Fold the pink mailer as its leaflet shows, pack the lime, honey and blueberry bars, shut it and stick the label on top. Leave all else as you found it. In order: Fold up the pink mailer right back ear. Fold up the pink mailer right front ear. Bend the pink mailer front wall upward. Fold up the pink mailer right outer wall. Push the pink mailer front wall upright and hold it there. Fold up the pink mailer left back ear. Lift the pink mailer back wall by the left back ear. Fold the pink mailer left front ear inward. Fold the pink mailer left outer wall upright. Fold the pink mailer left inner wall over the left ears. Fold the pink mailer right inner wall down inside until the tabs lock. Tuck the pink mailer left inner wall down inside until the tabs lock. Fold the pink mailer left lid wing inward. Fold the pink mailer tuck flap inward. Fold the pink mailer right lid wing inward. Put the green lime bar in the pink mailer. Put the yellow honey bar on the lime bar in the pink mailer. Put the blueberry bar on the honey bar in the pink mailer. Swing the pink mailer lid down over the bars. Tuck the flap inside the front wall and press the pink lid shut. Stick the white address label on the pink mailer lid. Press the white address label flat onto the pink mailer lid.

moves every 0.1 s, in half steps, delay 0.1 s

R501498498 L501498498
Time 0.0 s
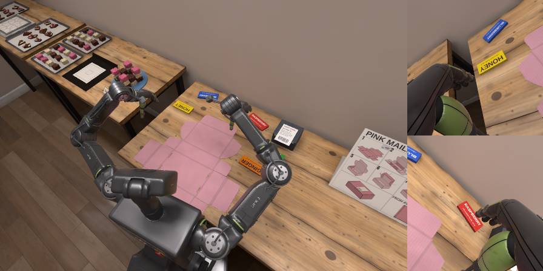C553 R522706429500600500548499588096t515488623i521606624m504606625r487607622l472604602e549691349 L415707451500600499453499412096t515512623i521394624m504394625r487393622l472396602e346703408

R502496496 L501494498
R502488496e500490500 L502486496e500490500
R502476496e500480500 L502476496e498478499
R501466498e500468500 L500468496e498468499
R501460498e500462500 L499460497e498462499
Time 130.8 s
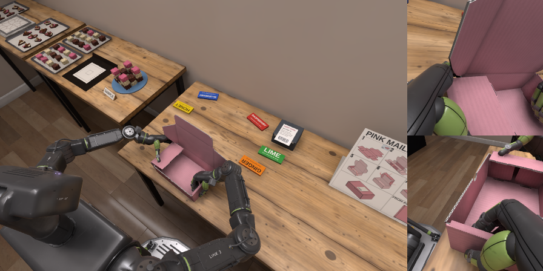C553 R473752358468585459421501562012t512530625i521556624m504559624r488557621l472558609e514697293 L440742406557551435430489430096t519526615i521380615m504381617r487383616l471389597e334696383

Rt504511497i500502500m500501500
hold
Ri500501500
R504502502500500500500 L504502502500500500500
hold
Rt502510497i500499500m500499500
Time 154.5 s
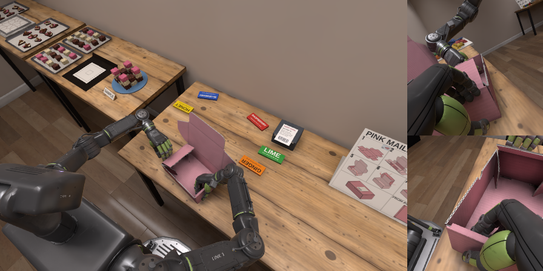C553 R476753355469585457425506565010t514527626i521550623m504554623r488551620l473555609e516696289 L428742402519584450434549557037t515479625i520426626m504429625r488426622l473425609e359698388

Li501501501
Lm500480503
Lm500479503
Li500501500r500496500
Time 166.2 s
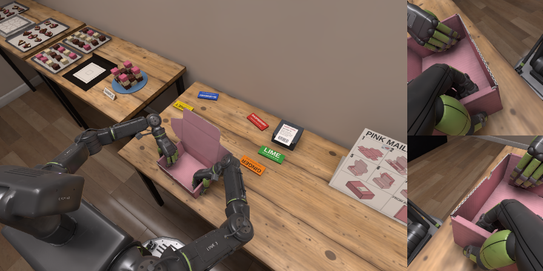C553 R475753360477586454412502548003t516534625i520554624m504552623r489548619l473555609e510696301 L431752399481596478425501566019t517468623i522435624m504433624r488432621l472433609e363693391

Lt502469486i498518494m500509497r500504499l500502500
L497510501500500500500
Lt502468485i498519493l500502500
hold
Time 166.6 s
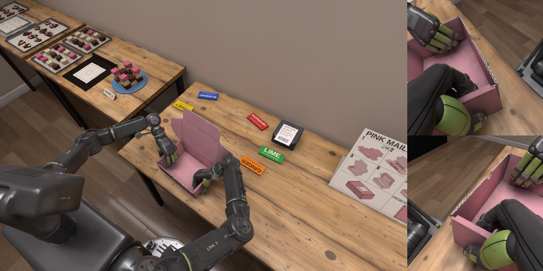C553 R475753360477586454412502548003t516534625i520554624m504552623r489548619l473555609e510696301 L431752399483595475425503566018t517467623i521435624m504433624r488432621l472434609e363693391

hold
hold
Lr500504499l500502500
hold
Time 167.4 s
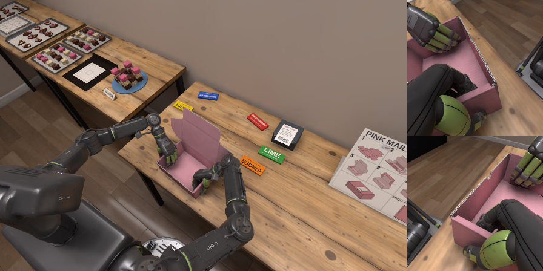C553 R475753360477586454412502548003t516534625i520554624m504552623r489548619l473555609e510696301 L431752400482595476425503566015t517466622i521437624m504435624r487434621l472436609e363693391

hold
hold
hold
Lt502470486l499501500
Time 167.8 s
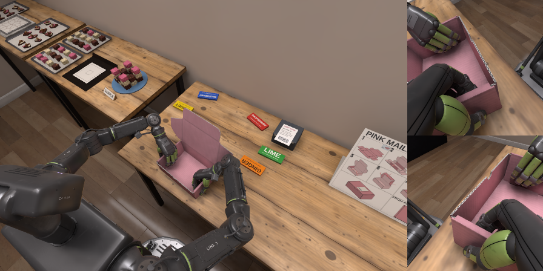C553 R475753360477586454412502548003t516534625i520554624m504552623r489548619l473555609e510696301 L431752400482595476425503566014t517466622i521437624m504435624r487435621l473436609e363693391

hold
hold
L501510498
Li500516495l501499500
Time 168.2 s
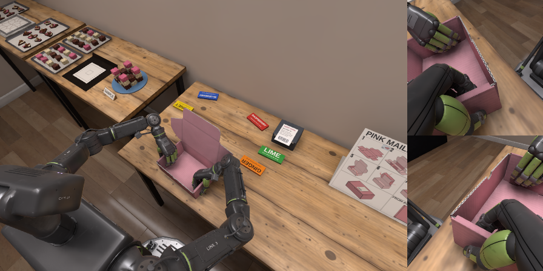C553 R475753360477586454412502548003t516534625i520554624m504552623r489548619l473555609e510696301 L430752400482595476425503566014t517465622i521437624m504435624r487435621l472436609e363693391

hold
L501508498500500496500
L500506500496500494500t502471486l500501500
L500504500494498490500
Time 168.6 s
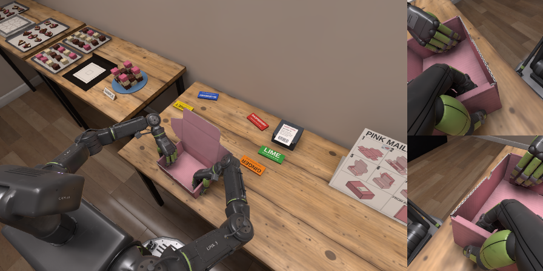C553 R475753360477586454412502548003t516534625i520554624m504552623r489548619l473555609e510696301 L430752400483595475425504566013t517465622i522438624m504436624r487435621l473435609e362693391

L501500498494500490500
L502500496495500491500
Lt502470486i498520493m501509498r501503500l500502499
hold
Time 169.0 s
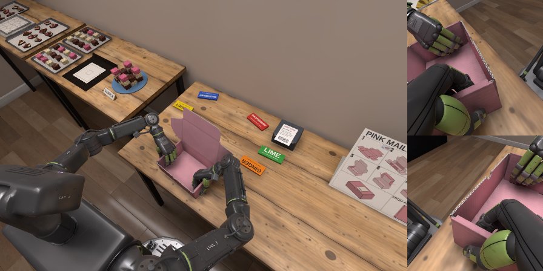C553 R475753360477586454412502548003t516534625i520554624m504552623r489548619l473555609e510696301 L430752400488595471425510566011t517463622i522438624m504437624r487436620l473436609e362694391

hold
Lt502471485m500505498r500502500
Lr500502500
Lt502473486
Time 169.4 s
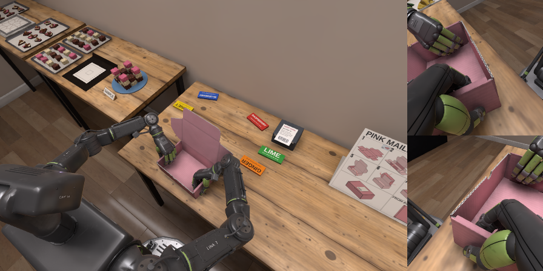C553 R475753360477586454412502548003t516534625i520553624m504552623r489548619l473555609e510696301 L430752400489595471425511566003t517460622i521442624m505441623r488439620l473438608e361694391

Lr500502500
Lr500502500
L505498494500500500500
L504498497499500502500r500503499
L503498499501500503500
L500498500503500504500t502471485i499519492m500506498
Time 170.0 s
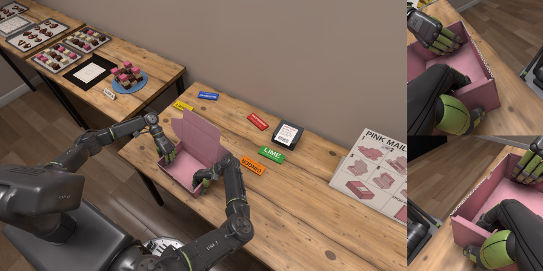C553 R475753360477586454412502548003t516534625i520554624m504552623r489548619l473555609e510696301 L430752401487595471425510565003t517460621i521442624m504441623r488441621l473438608e362694391

L500500500499500506500
L501502498492502512500
L501504498490502517500
L501504498490502517500
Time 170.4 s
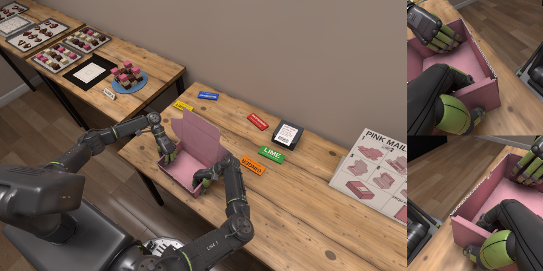C553 R475753360477586454412502548003t516534625i520554624m504552623r489548619l473555609e510696301 L430752401480593468425507566003t518460622i526442624m504441624r488441620l473438608e365693391

L499506497490500517500
L497508496489500519500
L497512496485500522500
L496514498482500524500t502469483i494519491
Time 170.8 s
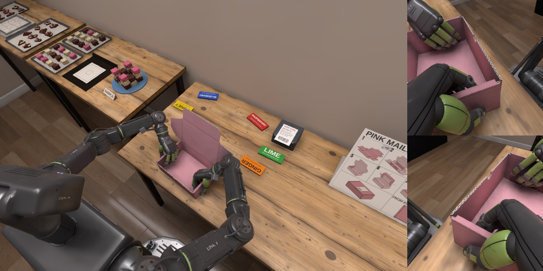C553 R475753360477586454412502548003t516534625i520554624m504552623r489549619l473555609e510696301 L430752401471589464425502566004t518461622i526443624m504442623r488442620l473438608e373692391

L495516497482498523500t503467482i494517492m500507497
hold
hold
hold
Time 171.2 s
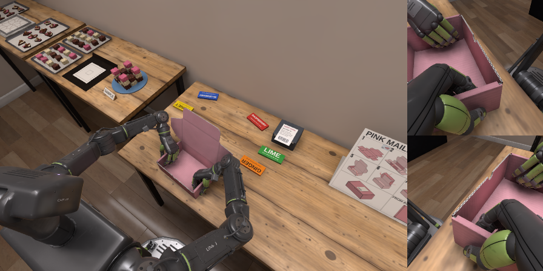C553 R475753360477586454412502548003t516535625i520554624m504552623r489549620l473555609e509696302 L430752401466587463426500567004t517462623i522443624m504443624r488442620l472438608e379691390

R498512495 L494514495485496513500
R495506497499500502500 L496508498492496507500
R494500499500500504500 L498502499499496502500
R493500497498498504500 L495500493496492503500
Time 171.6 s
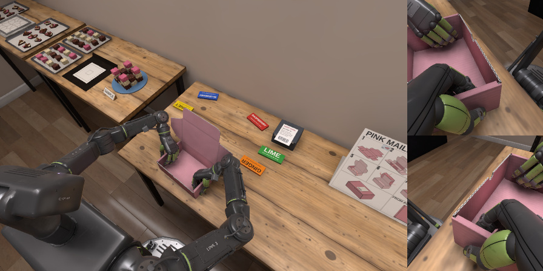C553 R474753360477586454412501548003t516535625i520554624m504552623r488549620l473555609e510696301 L430752401467588466427499568003t517461623i522443624m503442624r488442620l472438608e377691391

R494500495499494502500 L489500481494488504500
R493500492499492502500 L485500475495488502500e464506501
R491500491499492502500 L485502475495488502500
R493500492499494502500 L491502482
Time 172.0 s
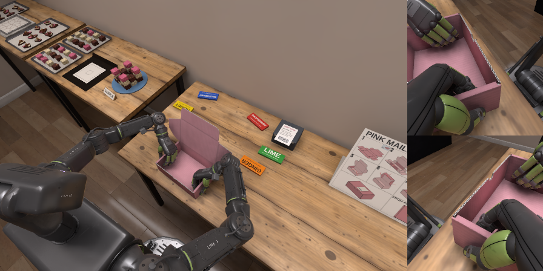C553 R474753360478586453410501544003t516534625i520554624m504552623r488549620l473555609e509696302 L428752399468588464423499564003t517461623i522443624m503442624r488442620l472438608e370692391

L496500489
hold
L501502494
Rt502525490i500490496 L501502494497496501500t503475489i499513495m501505498
R495494496t501509498i500496499m500499500 L501498494t501491497i499505498m500502499r500501500
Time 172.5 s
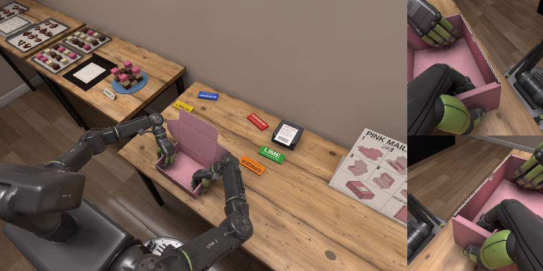C553 R474753359479585453409501542003t516535625i520554624m504552623r488549620l473555609e509696302 L427752397469587463422499563003t517461623i522443624m503442624r488442620l472438608e367692391

R495486496t500499500i500501500m500501500r500501500l500501500 L501496494t500501500i500499500m500499500r500499500l500499500
Rt500497500i500503500m500503500r500504500l500504500 L500496496t500502500i500496500m500497500r500496500l500497500
R499490497500502500500t500496499i500506500m500506500r500506500l500506500 L500492496t500504499i500494500m500495500r500495500l500494500
R499480497504514497500t500487498i500517500m500514501r500521501l500513501 L500466496505500498500t499515500i500485501m500486501r500489501l500488501
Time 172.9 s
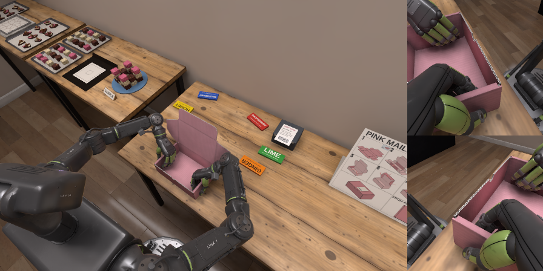C553 R474751359478585452409501542008t515531625i521555624m504553623r488550620l473556609e510695302 L427751397469587462421499562008t517464623i522441624m503441624r488441620l472437608e366692391

R502466496509526495500t500487499i500515501m500515502r499519502l499512501 L498434495512498494500t498518500i500488501m500489501r500489501
R503458493509532495500t500491500m500513502l500510500e541488447 L497410496515488496500t499512501
R502452492507532495500t500499500r499506501l500508500e538482449 L496408498512478499500i499497500m500496501r500495500l500497500
R501434494506530492500e535472459 L488436516502470501500t500500501
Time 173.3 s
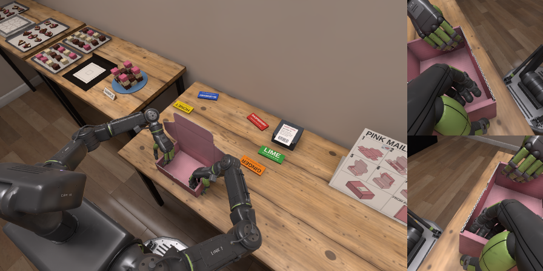C553 R474746359474588460417501556036t515519624i521571625m504569625r488570621l472569610e516694293 L427739397472590467419496559036t515480623i522428625m503429625r488429621l472426609e358688393

R499420497503528488500t500501500i500502500m500503500r500503500l500505500 L476470535491466500500t500500501i500498500m500497500r499497500l500498500
R494440504502530487500 L470488543487464500500
R487472509502532487500t500498500i500503500m500504500r500503500l500503500 L468490542487466500500t500502500i500498500m501498500r500498500l500498500
R482488509501534489500 L469488541487466500500
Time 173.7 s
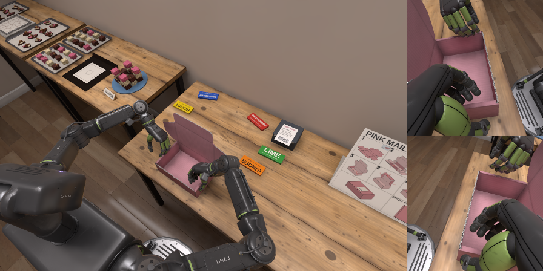C553 R474732359474592470432505573038t515520624i521573625m504573625r487574622l472576609e523688286 L424730403480589459407497538039t515480624i521426625m503426625r487425621l472424609e350685394

R482490509502536487500t500497500i500503500m500503500r500503500l500503500 L471486542487464500500t500502500i500498500m500498500r500498500l500497500
R482490509502536487500 L472486540487464498500e472490498
R481490511502534487500t500497500i500503500m500503500r500504500l500503500 L470488539487466498500t500502500i500498500m500498500r500497500l500498500
R481492513502534487500 L473488542488466501500
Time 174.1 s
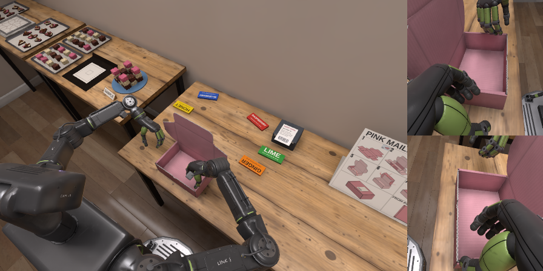C553 R470730362476594478455509589044t515517624i521576625m504576625r487577622l472579609e524686284 L418728412493584446401500512043t515482624i521424625m504424625r487424621l472421609e343684393

R480492515502534487500t500497500i500503500m500503500r500503500l500503500 L479490543487466500500t500503500i500498500m500498500r500498500l500498500
R481492513502536486500 L491494542485468495500t500502500
R481494515502536486500t500496500i500503500m500503500r500503500l500503500 L501498540485468490500t500502500i500498500m500498500r500498500l501498500
R481498517502536487500 L511502537484470488500i500498500
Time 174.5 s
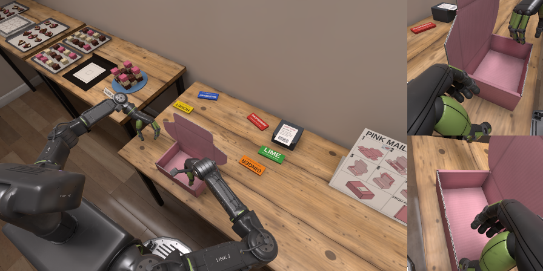C553 R466729366481597485480511597050t515515624i521579625m504580625r487580622l472582610e523685287 L414726421509578438401501486048t515485624i521422625m504422625r488421621l472419609e339683392

R481502517500536487500t500496500i500503500m500503500r500503500l500503500 L515504534484470488500t500502500i500497500m500498500r500498500l500498500
R481506517500534487500t500498500 L518506531484470488500i500498500
R482512520502532486500t500497500i500503500m500503500r500503500l501503500 L518504531484470488500t500503500i500498500m500497500r500498500l500498500
R482540529501524489500 L522504528482470487500t500502500m500498500
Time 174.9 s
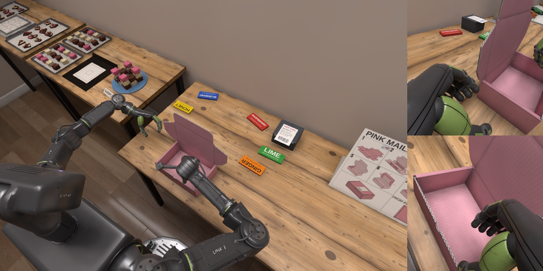C553 R462729371488599490508511599056t515511624i521582625m504583625r487583622l472585610e518688295 L417727430531568433407507463052t515486624i521419625m504420625r488419621l472417609e342687391

R482568538497514492500t500497500i500503500m500503500r500503500l500503500 L524504529482470487500t500503500i500498500m500498500r500497500l500498500
R484588537497510492500e455532534 L530504530485470486500
R486594529496506494500i500502500e459532525 L539502530487470485500t500502500i500498500m500498500r500498500l500498500
R492606507495504496500t506508501e469540505 L551502531488470483500
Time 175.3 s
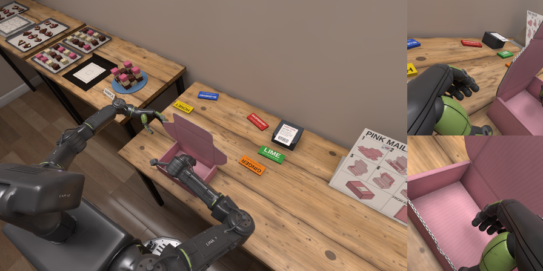C553 R458739380494599491522510597071t510500624i521585625m504586625r487586622l472589609e510692304 L423727437552555435419509443056t515489624i521418625m504418625r487417621l472415609e346691390

R505496507506500501500t508512501i500505500m500504500r500504500l500503499 L492502494502508505500
Rt508516501i500504500 Li500499500
Rt506513500r500504500
R499504493t503507501
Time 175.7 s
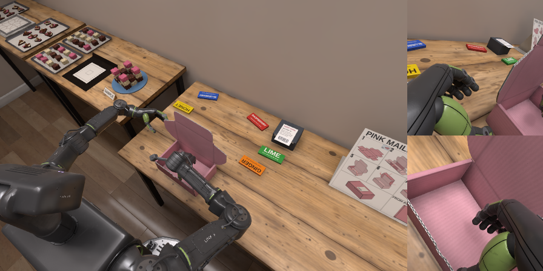C553 R458739382493599487522514597072t515501624i521589625m504589625r487589622l472591609e508692307 L425728438555553435421509440059t515490624i521416625m504416625r487416621l472413609e347692390

L496494494
R501504494
R500502496
R502502496t504506501
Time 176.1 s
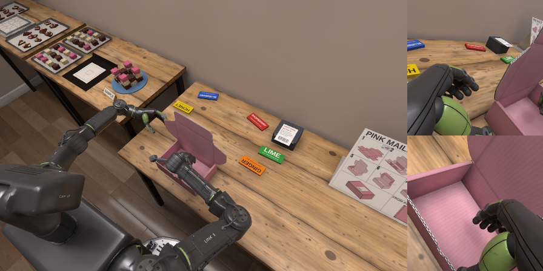C553 R458739381494599489522512597071t514503624i521590625m504590625r487591622l472592608e509692307 L424727438554553435420509441059t515490624i521416625m504416625r487416621l472413609e346691390

R502500496t503507500i500498500m500499500r500499500l500499500 Lt500501500i500499500m500499500r500499500l500499500
R504500500503502499500t501508500i500497500r500495500l500495501 L513496504500494496500t500502500i500498500m500497500r500497500l500498500
R506498510502502496500t501520499i500490500m500495500r500493500l500495501 L533494518494482488500
R509498518503502495500t501531497i500485499m500491499l500496500 L549494528490476484500t500502500
